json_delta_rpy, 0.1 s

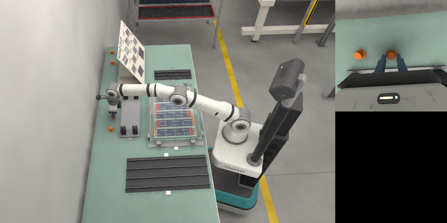R 822 142 29, 14 6 -99, 37 -93 -1, 29. Base. Camera 203 972 1322, 18 -58 -79, -95 -30 0

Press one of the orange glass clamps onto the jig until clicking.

{"arm": {"position": {"x": 0.6, "y": 0.0, "z": -4.2}}}
